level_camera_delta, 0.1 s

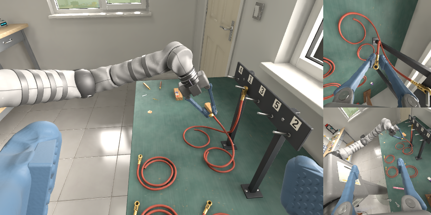R 15 80 50, -23 53 82, 95 28 9, 124. L 180 424 545, 54 84 -8, 84 -54 0, 10. Camera 1373, -1 59 81, 100 1 0

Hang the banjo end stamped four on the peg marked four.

R500500500 L501475507482460505490
